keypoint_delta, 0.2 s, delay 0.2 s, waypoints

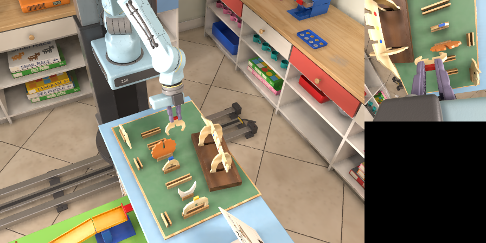R -16 830 795, 13 94 -31, -93 0 -38, 15. Camera 1021, 0 73 68, 100 0 0

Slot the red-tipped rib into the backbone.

R587468462480500490507500504
